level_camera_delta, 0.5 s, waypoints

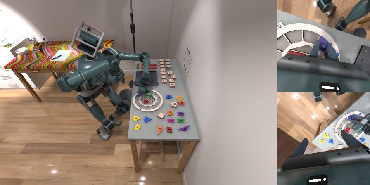R -176 684 764, 0 100 0, 53 0 85, 110. L -43 933 932, -34 94 -2, -4 0 100, 28. Base. Camera 967, -3 70 71, 100 4 0

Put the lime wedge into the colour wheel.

R500500500 L501470515500499499500 B500500500
